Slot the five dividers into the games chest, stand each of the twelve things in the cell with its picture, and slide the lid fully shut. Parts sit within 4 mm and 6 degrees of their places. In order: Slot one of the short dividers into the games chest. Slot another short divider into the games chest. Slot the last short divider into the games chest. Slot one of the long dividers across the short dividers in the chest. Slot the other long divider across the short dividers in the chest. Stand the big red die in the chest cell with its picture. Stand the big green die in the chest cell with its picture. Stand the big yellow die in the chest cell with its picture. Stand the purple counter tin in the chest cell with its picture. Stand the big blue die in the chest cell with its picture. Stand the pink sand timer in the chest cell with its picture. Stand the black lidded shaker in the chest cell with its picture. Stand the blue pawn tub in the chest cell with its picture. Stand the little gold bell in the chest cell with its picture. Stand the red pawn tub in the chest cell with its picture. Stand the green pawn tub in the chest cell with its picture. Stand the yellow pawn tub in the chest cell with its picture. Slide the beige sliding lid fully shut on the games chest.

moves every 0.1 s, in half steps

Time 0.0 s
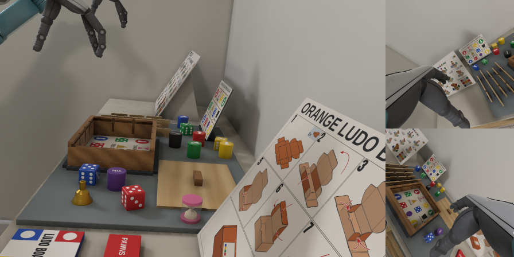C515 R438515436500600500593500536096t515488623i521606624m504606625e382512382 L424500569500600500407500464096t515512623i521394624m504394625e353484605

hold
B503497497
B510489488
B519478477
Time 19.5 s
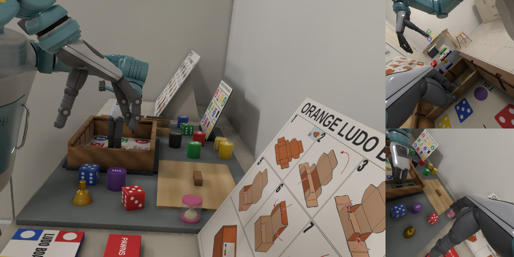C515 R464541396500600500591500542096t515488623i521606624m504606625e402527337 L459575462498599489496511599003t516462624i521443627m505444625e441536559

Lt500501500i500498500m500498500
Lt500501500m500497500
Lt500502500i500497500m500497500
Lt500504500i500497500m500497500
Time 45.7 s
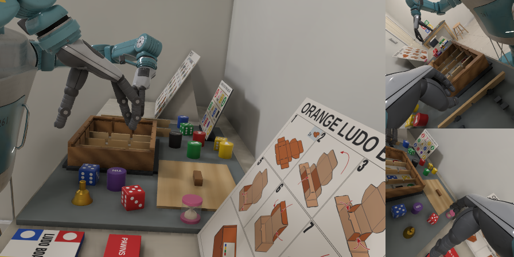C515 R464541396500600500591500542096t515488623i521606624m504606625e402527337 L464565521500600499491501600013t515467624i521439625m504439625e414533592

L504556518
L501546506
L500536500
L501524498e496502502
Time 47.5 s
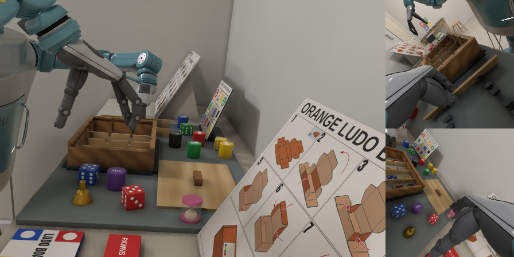C515 R464541396500600500591500542096t515488623i521606624m504606625e402527337 L465577523500600500491500600004t515462625i521444626m504443625e412537593

Lt502485494i499508496m500507497
L500500500t502484494i499510496m500507497
hold
hold
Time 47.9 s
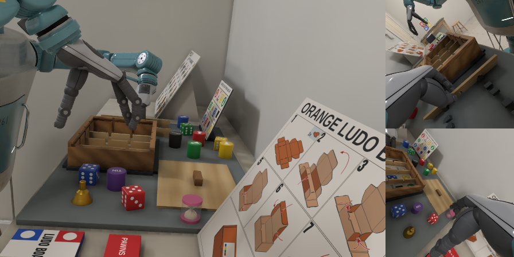C515 R464541396500600500591500542096t515488623i521606624m504606625e402527337 L465577523500600500491500600001t515460624i520444625m504444625e412537593

Lt503486495
hold
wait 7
L500478500
L500454500
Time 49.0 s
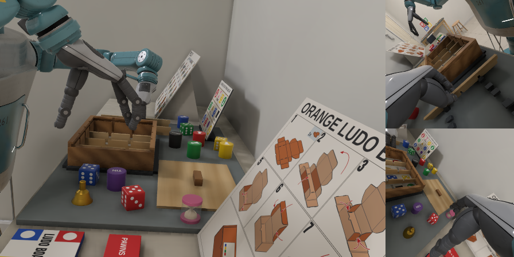C515 R464541396500600500591500542096t515488623i521606624m504606625e402527337 L465574523500600500491500600001t515460624i520444625m503444625e412536593

L500434497500496500500
L500426490500490500500
L501424473500472500500
L500430454501452498500
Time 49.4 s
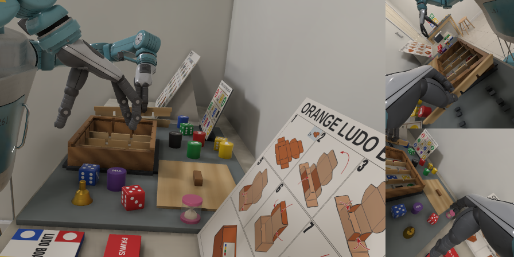C515 R464541396500600500591500542096t515488623i521606624m504606625e402527337 L465559520500600500477500597001t516460624i520444625m503445625e413531592

L499448443501440498500e509454492
L499468438501436498500e517458485
L499482438501434498500e526462477
L500492439500434497500
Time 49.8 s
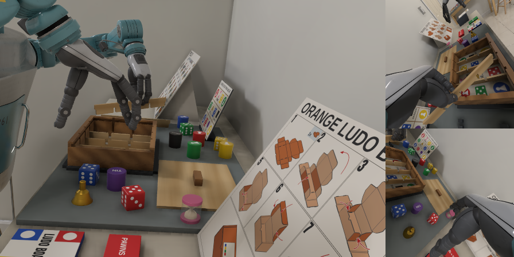C515 R464541396500600500591500541096t515488623i521606624m504606625e402527337 L465553507501600503436499577001t516460624i520444625m503445625e417522589

L500496439498434499500
L501498437500434500500
L501500437501434498500
L500504436501434498500
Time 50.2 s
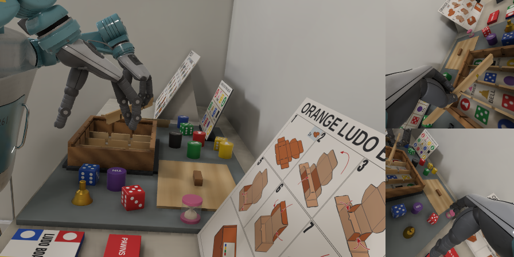C515 R464541396500600500591500541096t515488623i521606624m504606625e402527337 L465553494501600504408499540001t516460624i520444625m504445625e428515576

L499508438501432498500e556456397
L500512442502436501500
L502520453500450500500
L501528467500466500500
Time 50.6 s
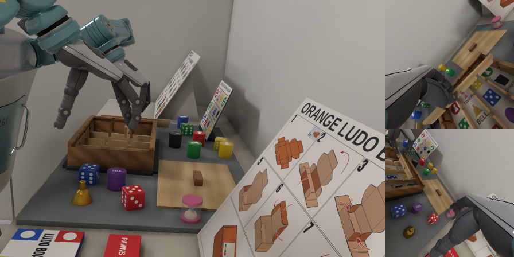C515 R464541396500600500591500541096t515488623i521606624m504606625e402527337 L465556483499600505400499501001t516460624i520444625m504445625e438508556

L500526484500482500500
L499518494
hold
hold
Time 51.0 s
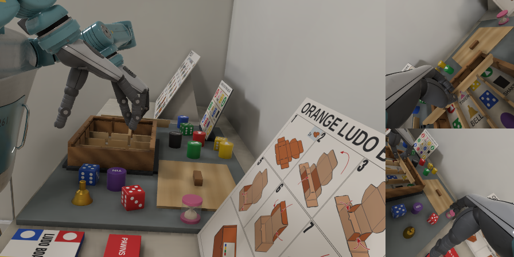C515 R464541396500600500591500542096t515488623i521606624m504606625e402527337 L465559482499600505400499495001t516460624i520444625m504445625e440510552

L500500500
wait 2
L500512500498502499500
L500524497497506498500
L500528497496508499500
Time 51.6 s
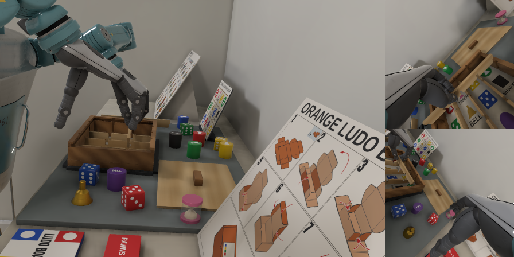C515 R464541396500600500591500542096t515488623i521606624m504606625e402527337 L465562482499600504400500497001t516460624i520444625m504445625e441511553

L500522500497508500500
L500514500
L500508500
L498504499
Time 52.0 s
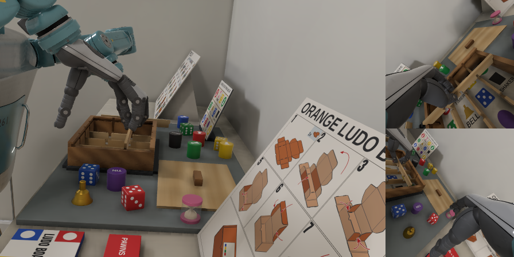C515 R464541396500600500591500542096t515488623i521606624m504606625e402527337 L465565481499600503400499501001t516460624i520444625m504445625e441514554

L497504500
hold
L500502500
hold
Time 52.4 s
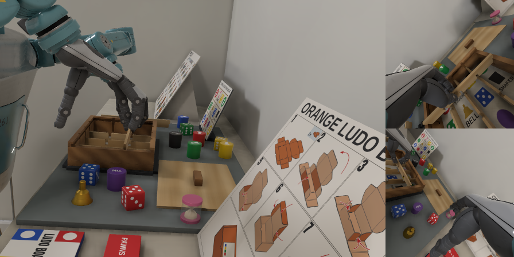C515 R464541396500600500591500542096t515488623i521606624m504606625e402527337 L464566481499600503400499501001t516460624i520444625m504445625e441514554

L502504501
L503504500
L504504501
hold
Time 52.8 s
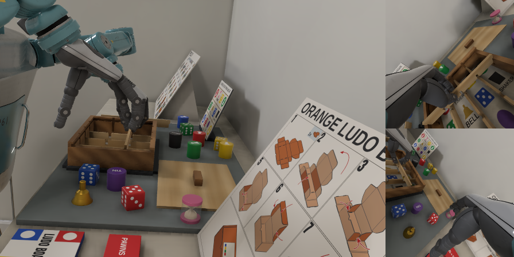C515 R464541396500600500591500542096t515488623i521606624m504606625e402527337 L465566481499600503400499501001t516460624i520444625m504445625e441514554

hold
L500500500
L498502499
L498504499
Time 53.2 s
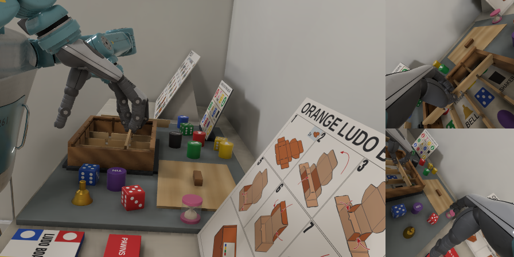C515 R464541396500600500591500542096t515488623i521606624m504606625e402527337 L465567481499600503400499501001t516460624i520444625m504445625e441514554

L497504500
L499504502
L500504500
hold
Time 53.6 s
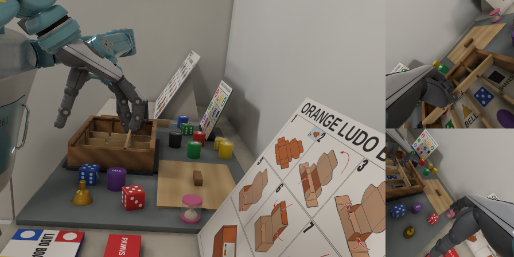C515 R464541396500600500591500542096t515488623i521606624m504606625e402527337 L465567481499600503400499501001t516460624i520444625m504445625e441515554

L500502500
hold
hold
hold
L500502500498500499500
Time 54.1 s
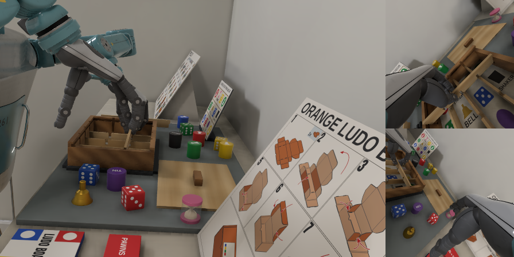C515 R464541396500600500591500542096t515488623i521606624m504606625e402527337 L465568481499600503400499501001t516460624i520444625m504445625e441515554

L500504500498500496500
L500506500
L502506501498500499500
L500504500
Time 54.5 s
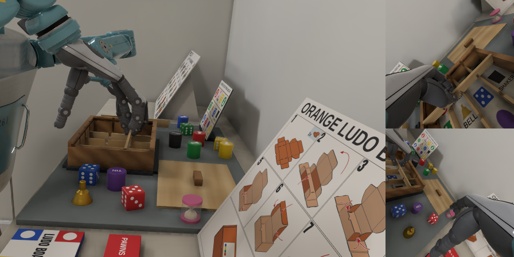C515 R464541396500600500591500542096t515488623i521606624m504606625e402527337 L465569482501600502400501501001t516460624i520444625m504445625e441516554

L498504499
L498504499
L500508500
L502514501497500500500
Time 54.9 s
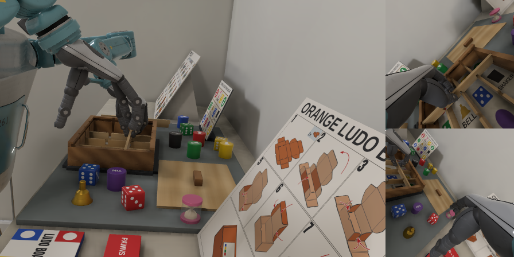C515 R464541396500600500591500542096t515488623i521606624m504606625e402527337 L465570481501600501400501501001t516460624i520444625m504445625e441517554

L500520503494500501500e498510509
L499522502493500499500e497510513
L499522502494500498500
L502516501
